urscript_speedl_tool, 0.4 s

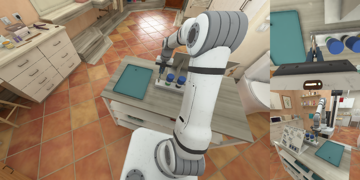R 202 545 564, -1 100 -2, 95 0 -32, 10. Camera 1551, 0 81 58, 100 0 0

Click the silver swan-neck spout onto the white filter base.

speedl(in_tool([-0.001, 0.001, 0.043, 0.00, 0.00, 0.00]), a=5)
rq_move(255)
